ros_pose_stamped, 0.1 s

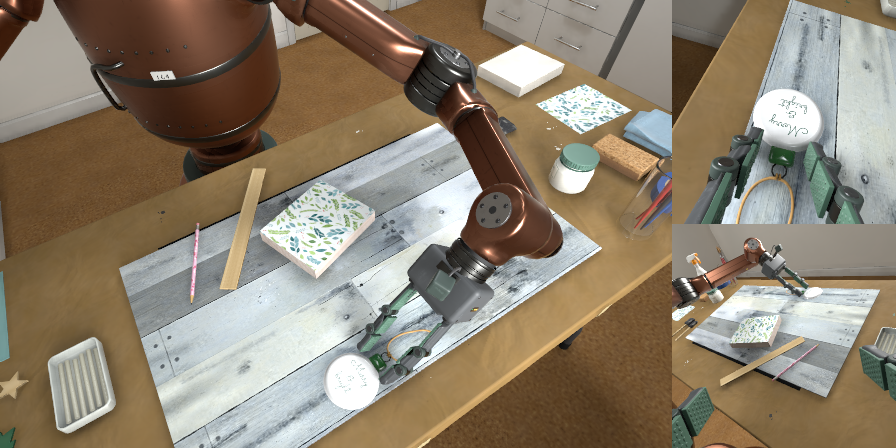R 511 -74 300, -2 88 -48, 99 -4 -11, 138. L 606 563 31, 50 -50 -71, -71 -71 0, 46. Camera 846 585 626, -61 -19 -77, -24 97 -6
right_pose: {position: {x: 0.5111, y: -0.0739, z: 0.3001}, orientation: {x: -0.641, y: -0.573, z: -0.333, w: 0.387}}
right_gripper: {position: 0.1380}
left_pose: {position: {x: 0.6055, y: 0.5625, z: 0.0309}, orientation: {x: 0.854, y: -0.353, z: 0.351, w: 0.147}}
left_gripper: {position: 0.0461}

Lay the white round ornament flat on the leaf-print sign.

right_pose: {position: {x: 0.5112, y: -0.0740, z: 0.3000}, orientation: {x: -0.641, y: -0.573, z: -0.333, w: 0.388}}
left_pose: {position: {x: 0.6052, y: 0.5619, z: 0.0294}, orientation: {x: 0.856, y: -0.354, z: 0.347, w: 0.146}}
left_gripper: {position: 0.0160}
